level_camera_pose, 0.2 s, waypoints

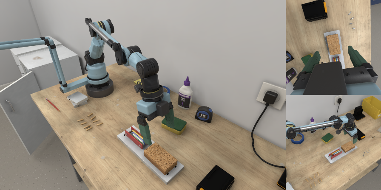R 42 439 422, 16 97 -19, -75 0 -66, 94. Camera 596, -1 57 82, 100 2 0
R511610355516597481425500434094

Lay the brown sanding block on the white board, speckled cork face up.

R511608356517597481425500434094
